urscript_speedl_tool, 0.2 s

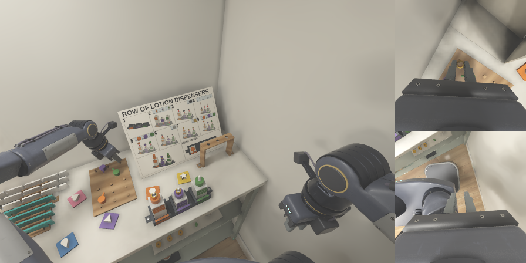R 231 457 159, 0 100 0, 99 0 17, 20. L -356 643 500, 15 97 21, 82 0 -58, 18. Base. Camera 697, 0 69 72, 100 0 0

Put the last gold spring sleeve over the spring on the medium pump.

speedl(in_tool([0.000, 0.000, 0.000, 0.00, 0.00, 0.00]), a=5) # right
rq_move(209) # right
speedl(in_tool([0.059, 0.020, -0.204, 0.01, 0.00, -0.02]), a=5) # left
rq_move(223) # left
set_base([0.000, 0.000, 0.00])
